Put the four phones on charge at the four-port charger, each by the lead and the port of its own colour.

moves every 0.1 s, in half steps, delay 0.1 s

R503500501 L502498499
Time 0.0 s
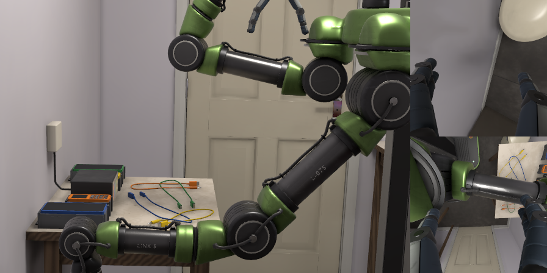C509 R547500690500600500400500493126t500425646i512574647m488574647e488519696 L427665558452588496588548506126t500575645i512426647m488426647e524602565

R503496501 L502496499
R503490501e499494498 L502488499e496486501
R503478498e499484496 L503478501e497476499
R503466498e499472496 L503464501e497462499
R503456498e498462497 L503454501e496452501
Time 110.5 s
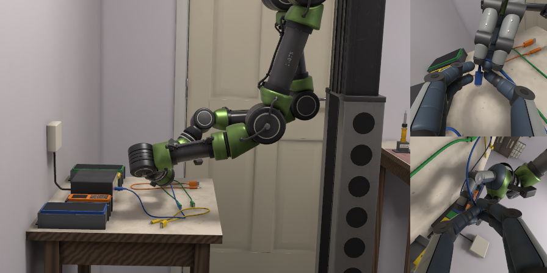C509 R469607728460527412539419457000t500494647i512505648m488506648e582563787 L463612726480523595586550506013t500516645i512486647m488485646e540563672

Lt500496500m500505500
Lt500501500i500501500m500501500
Lt500496499i500503499m500504499
Lt500493497i500505498m500506497
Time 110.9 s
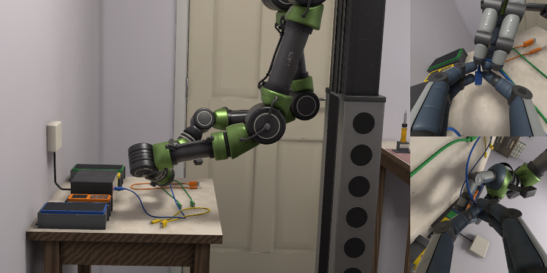C509 R469607728460527412539419457000t500494647i512505648m488506648e582563787 L463612726480523595586550506009t500515645i512489647m488488647e540563672

Lt500490497i500506498m500508497
hold
Lt500492497i500505498
hold
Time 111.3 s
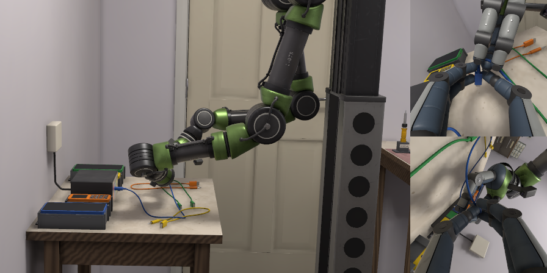C509 R469607728460527412539419457000t500494647i512505648m488506648e582563787 L463612726480523595586550506006t500513645i512491646m488488647e540563672

hold
Rt500507497i500494497m500495498 Lt500488495i500509497m500511496
Rt500501498i500500498m500500498 Lt500484493i500511495m500513495
Rt500495499i500506499m500505499 Li500511495m500514494
Rt500493499i500507499m500506499 Li500511495
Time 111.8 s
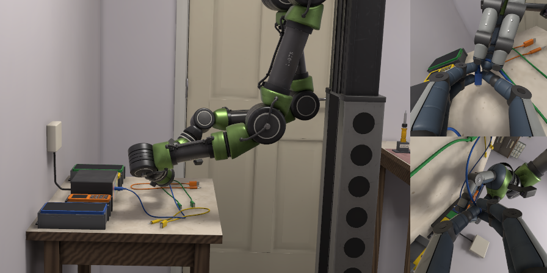C509 R469607728460527412539419457000t500494647i512505648m488506647e582563787 L463612726480523595586550506005t500512645i512492646m488489647e540563672

Rt500492500i500508500m500507500
Rm500504500
Rt500498500i500502500m500501500
hold
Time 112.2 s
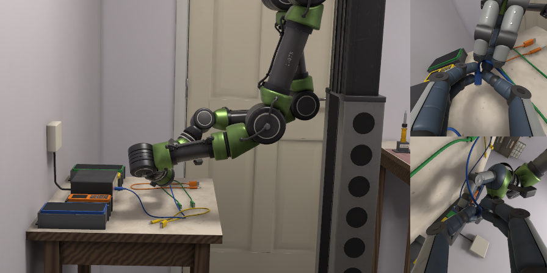C509 R469607728460527412539419457009t500486646i512512647m488513646e582563787 L463612726480523595586550506005t500512645i512492646m488489647e540563672

R504498502t500501500
R505498506
R508496514t500497500i500503500m500504500
R510496520
R514494529m500503500
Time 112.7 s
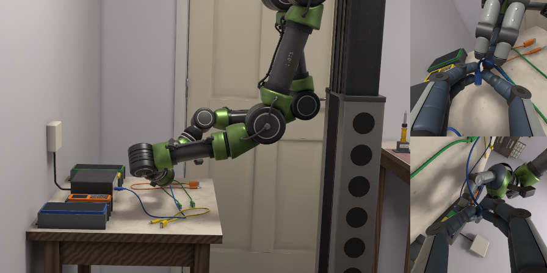C509 R470607729460527412539419457010t500486646i512513647m488513646e582563786 L463612726480523595586550506005t500512645i512492646m488489647e540563672

R518490539
R517490537
R510492525
R505496511
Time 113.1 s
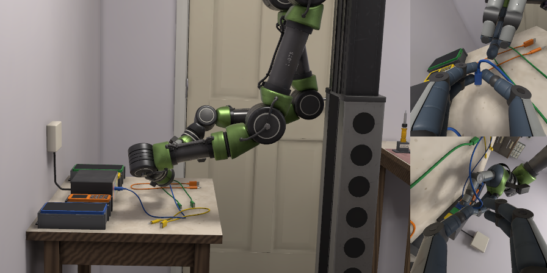C509 R472605734460527412539419457015t500483646i512516647m488516646e586562785 L463612726480523595586550506005t500512645i512492646m488489647e540563672

hold
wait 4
R503500500
hold
hold
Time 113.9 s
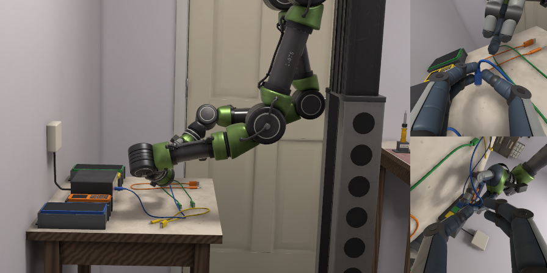C509 R472605736460527412539419457016t500483646i512516647m488516646e587562784 L463612726480523595586550506005t500512645i512492646m488489647e540563672

R501500502 L502488499501502504500
L501476494501504512500
L500468483498508528500
L498468467495514544500
L497476448483518552500
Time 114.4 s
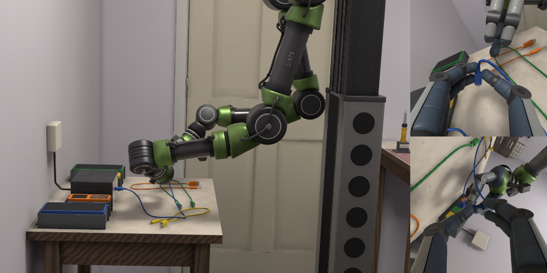C509 R472605736460527412539419457016t500483646i512516647m488516646e587562784 L462609725481522596583556504005t500512645i512492646m488489647e542563671

L496486434469520550500
L495496425457520543500
L492502421450518537500
L492504421444516528500
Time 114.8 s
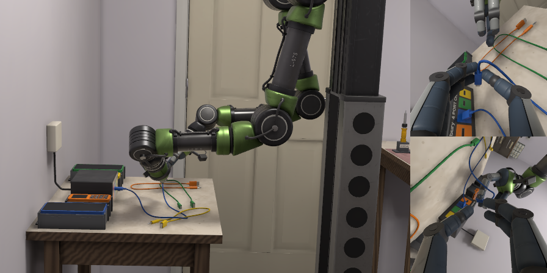C509 R472605736460527412539419457016t500483646i512516647m488516646e587562784 L462607714484530594563576486005t500512645i512492646m488489647e545564670

L493506423440516524500
L495506422438514523500
L495506422438514523500
L495506422438514523500
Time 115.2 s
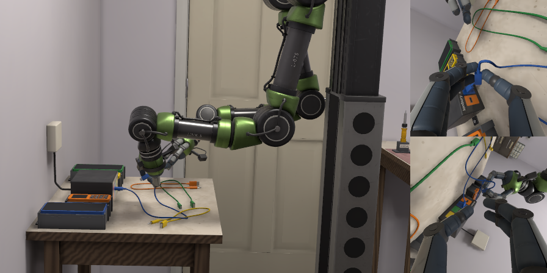C509 R472605736460527412539419457016t500483646i512516647m488516646e586562784 L460609701486558580548575455005t500512645i512492646m488489647e546564670

L493508423438516520500
L493508423437516516500
L492510421437518512500
L493510419438522503500
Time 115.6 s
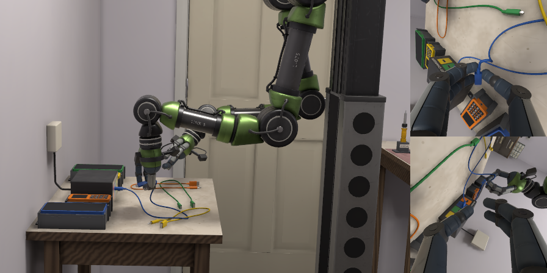C509 R472605736460527412539419457016t500483646i512516647m488516646e587562784 L459611687483581556534558426005t500512645i512492646m488489647e548564671

L490510415438524496500
L489512414441530491500
L488514412445532488500
L486518416452534498500
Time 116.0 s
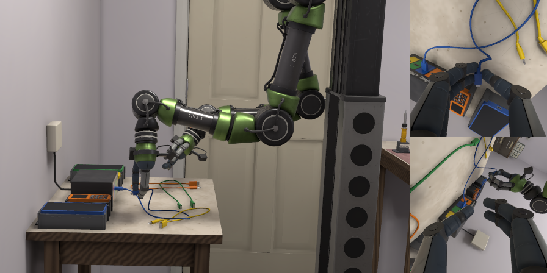C509 R472605736460527412539419457016t500483646i512516647m488516646e586562784 L457613672489596526522528406005t500512645i512492646m488489647e545564672

L483522426457532509500
L480526445467528516500
L478526467476522518500
L481522484485514513500
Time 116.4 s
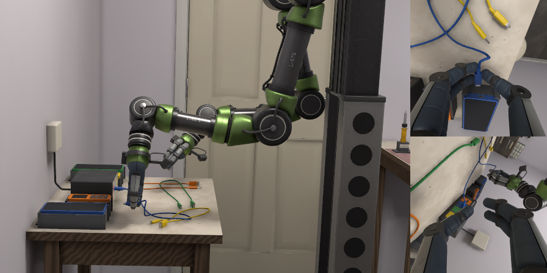C509 R472605736460527412539419457016t500483646i512516647m488516646e587562784 L454617658490600502503503400005t500512645i512492646m488489647e545564672

L485514493
L490508497
hold
hold
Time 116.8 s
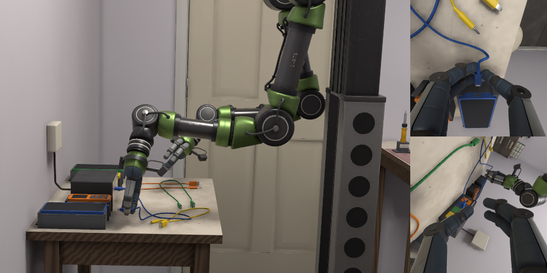C509 R472605736460527412539419457016t500483646i512516647m488516646e586562784 L451620656485599497497496400005t500512645i512492646m488489647e546564672

hold
hold
L493498500499502498500
L483498500499504496500
L473498500498504494500
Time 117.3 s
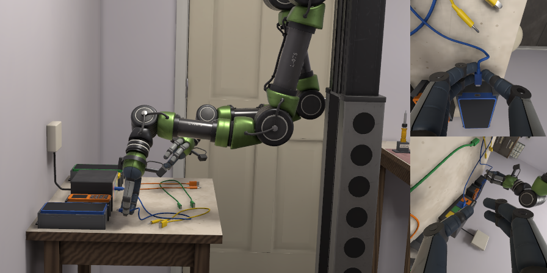C509 R472605736460527412539419457016t500483646i512516647m488516646e587562784 L450620655485599496496496400005t500512645i512492646m488489647e546564672

L472500498
L474498499
L479498498
L484498499
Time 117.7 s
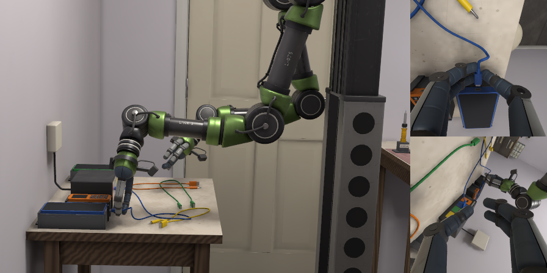C509 R472605736460527412539419457016t500483646i512516647m488516646e586562784 L445620655488599496495495400005t500512645i512492646m488489647e540563672

L487498499
L487498499
L486496501
L486496501
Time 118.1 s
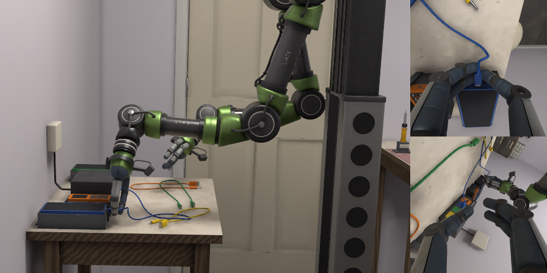C509 R473605736460527412539419457016t500483646i512516647m488516646e587562784 L443620655488599496495495400005t500512645i512492646m488489646e537562672

L486496501501502502500
hold
hold
hold
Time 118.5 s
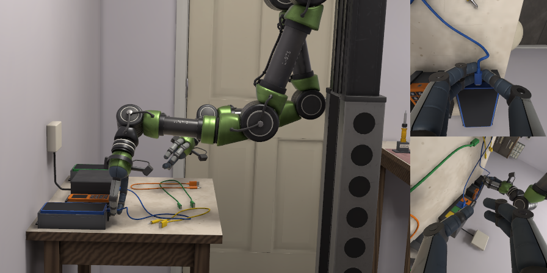C509 R473605736460527412539419457016t500483646i512516647m488516646e586562784 L443620655488599496494496400005t500512645i512492646m488489646e536562672

L486496501t500480490i500515493m500517492
L481496501500498503500t500479489m500518492
L476496500i500516493
L474496502
L478498501501500504500
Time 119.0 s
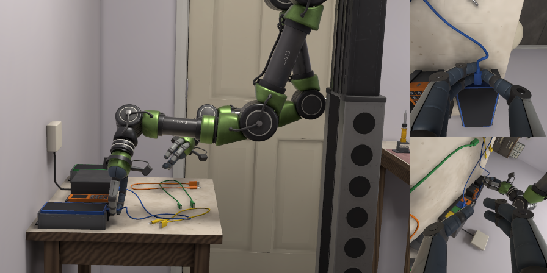C509 R473605736460527412540419457016t500483646i512516647m488516646e586562784 L441620655488599496495496400004t500511644i512492646m488488646e535561672

hold
hold
hold
L481494501500500503500
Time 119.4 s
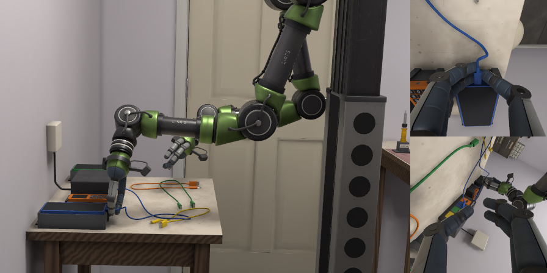C509 R473605736460527412540419457016t500483646i512516647m488516646e586562784 L441620655488599496495496400004t500511644i512492646m488488646e534561672

hold
L486496501t500472483i500523487m500526487
L496496501t500468478i500526484m500529484
L503498500501500502500t500471481i500523486m500526486
Lt500485492i500510494m500514493
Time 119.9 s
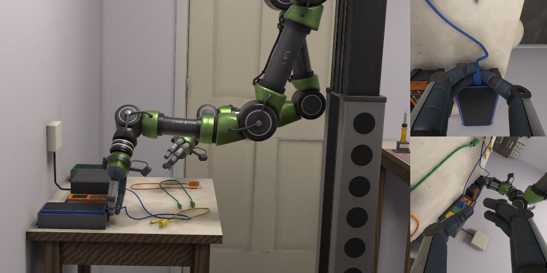C509 R473605736460527412539419457016t500483646i512516647m488516646e586562784 L441620655487599496495496400002t500510643i512493646m488488646e535561672

L501498502500500500500t500503501i500495500m500499499
Lt500510502i500489501m500494500
Lt500511503i500488501m500493501
Lt500509502i500490501m500494501
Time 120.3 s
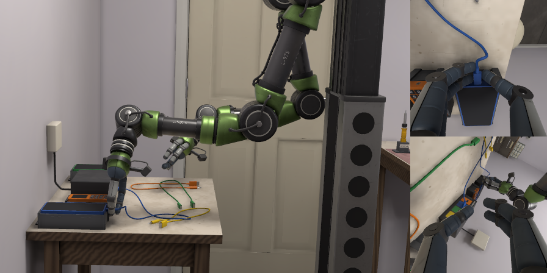C509 R472605736460527412539419457016t500483646i512516647m488516646e586562784 L441620655487599497495496400013t500515644i512486646m488484646e535562672

Lt500503501i500496501
Li500501500
L504492502t500499500i500502500
L510478503
L517466503
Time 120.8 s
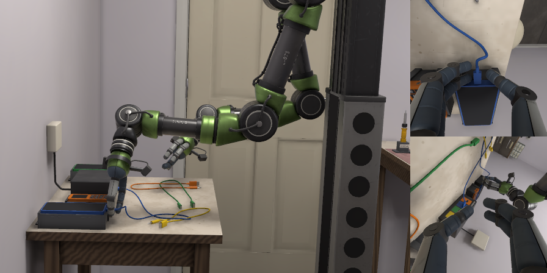C509 R472605736460527412539419457016t500483646i512516647m488516646e587562784 L441620655487599497495496400022t500521646i512481647m488481647e536562672

L521458502m500501500
L527450500
L533438501
L531442502
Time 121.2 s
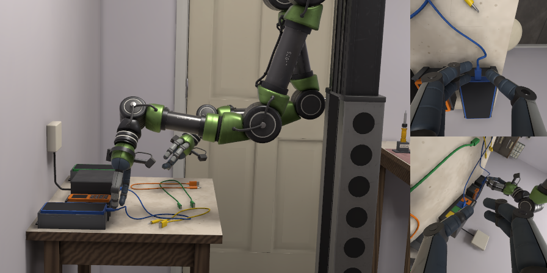C509 R472605736460527412539419457016t500483646i512516647m488516646e587562784 L444614655487599496495496400022t500520646i512481647m488481647e539562672

L523462501
hold
hold
hold
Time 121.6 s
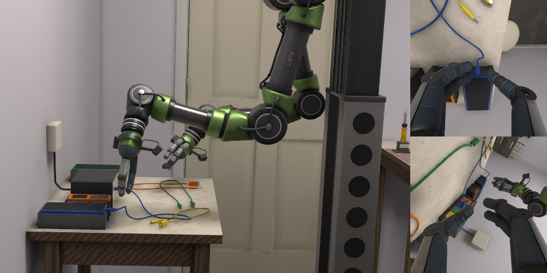C509 R472605736460527412539419457016t500483646i512516647m488516646e587562784 L448606656487599496495496400022t500520646i512482647m488481647e542563672

R502498499
R503488500e500490500 L503490500e498490501
R503472500e499474498 L503474500e498474501
R503454500e499458498 L503454500e498458501
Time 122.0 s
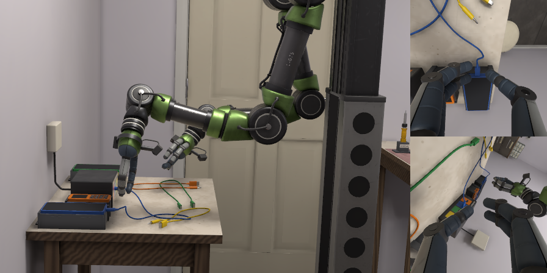C509 R472605736460527412539419457016t500483646i512516647m488516646e587562784 L448606655487599496495496400022t500520646i512482647m488481647e542563672

R503440500e500450500 L503440500e497448500
R502436499e500448500 L501434502e497446500
R502438499e500448500 L500438500e497446500
R502444499e497448500 L500444500e497448500
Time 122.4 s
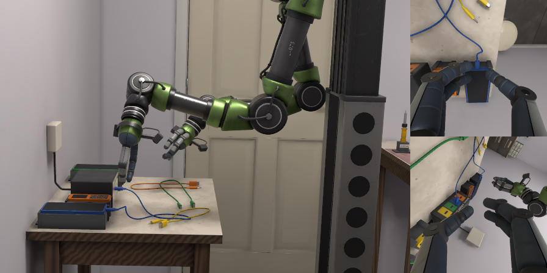C509 R472596736460527412539419457016t500483646i512516647m488516646e587554784 L448597656487599496495496400022t500520646i512482647m488481647e542555672

R501456502e497448500 L502456499e500448500
R503472500e496458498 L503472500e502458499
hold
L503496500
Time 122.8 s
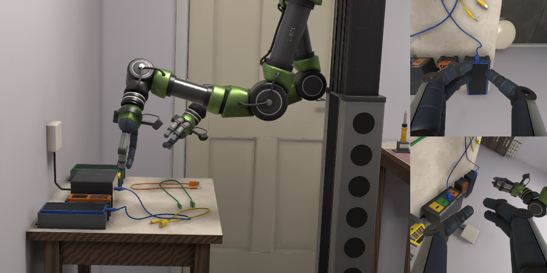C509 R472588736460527412539419457016t500483646i512516647m488516646e587545784 L448589656487599496495496400022t500520646i512482647m488481647e541547672

hold
hold
B500502500
B500512500
R502498499 B500526500
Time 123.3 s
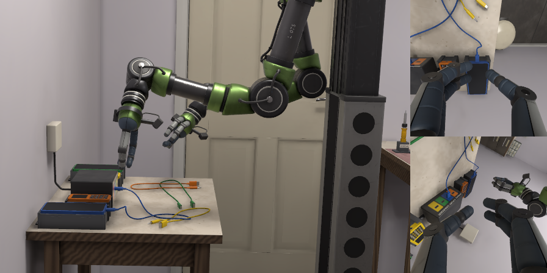C509 R472588736460527412539419457016t500483646i512516647m488516646e587544784 L448589655487599496495496400022t500520646i512482647m488481647e542545672

B500540500
B500550500
B500555500
B500554500
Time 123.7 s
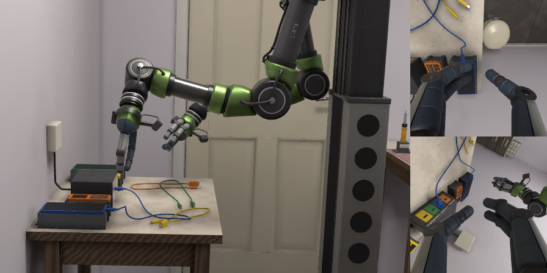C509 R473588721460527412539418458016t500483646i512516647m488516646e587544769 L449589641487599496495495400022t500520646i512482647m488481647e542545657

B500548500
B500537500
B500523500
B500509500
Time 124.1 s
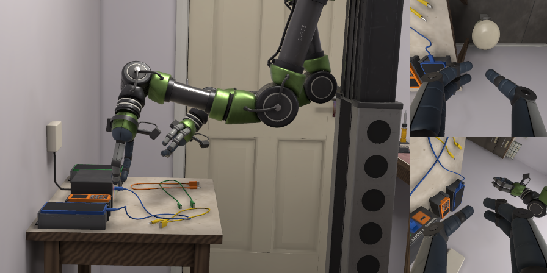C509 R474587698460528412539419457016t500483646i512516647m488516646e588544748 L449589618487599497495496400022t500520646i512482647m488481647e543545636

hold
hold
hold
hold
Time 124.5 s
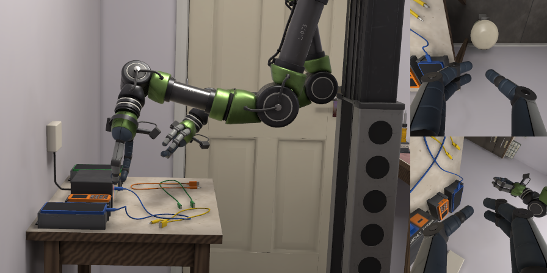C509 R474588698460527412539418457016t500483646i512516647m488516646e588544745 L449589618487599496495496400022t500520646i512482647m488481647e543545634

hold
hold
hold
hold
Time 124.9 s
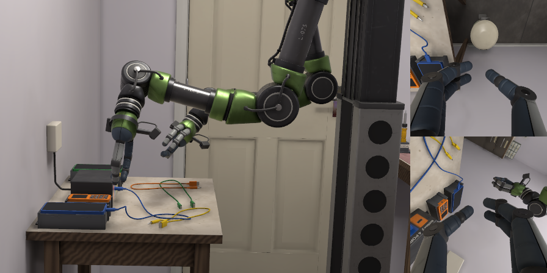C509 R474588697460527412539419457016t500483646i512516647m488516646e588544746 L449589617487599497495496400022t500520646i512482647m488481647e543545634

hold
hold
hold
R501500502500500497500 L504500502500498500500t500499500i500501500m500501500
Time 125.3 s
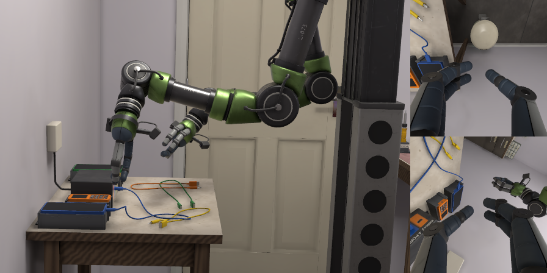C509 R474588697460527412539419457016t500483646i512516647m488516646e588544746 L449589617487599496495496400022t500520646i512482647m488481647e543545634

R500504510499504486500t500497500i500503500m500503500 L510506520500488500500t500497499i500503499m500503499
R498512524498510470500 L519512546501472504500t500490496i500508497m500508497
R492522543492516449500 L529520578504456519500t500496499i500503499m500503499
R490532557489522431500 L539528601507442537500t500492497i500506498m500506498
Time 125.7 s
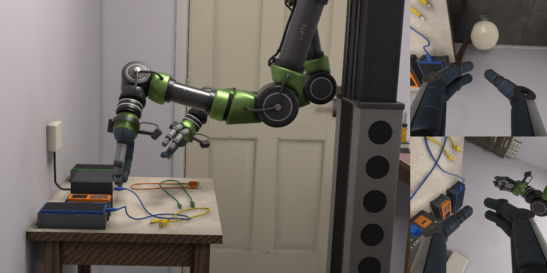C509 R473588699461529413532416457019t500481646i512518647m488518646e586545745 L450590620487599496501496400015t500516644i512485646m488484646e543545635

R485536568484524420500 L544532611515436548500t500501501i500499501m500499501
R487538571479526417500 L547532612525434554500t500504502i500497502m500497502
R486538572473526416500 L547534615537434547500i500496502
R487540571468526419500 L548536621549432536500m500498501
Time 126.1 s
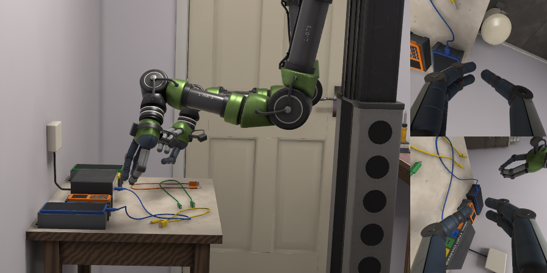C509 R471595709464538415488408464021t500480646i512519647m488519646e575547742 L456595638465593494535508407010t500514644i512487646m488486646e553547636

R486540569462524421500 L548538626557432518500
R487542571459524423500 L547538632562432500500
R486542572453526425500 L547538636564434486500
R487540571452526431500 L546538637563434478500
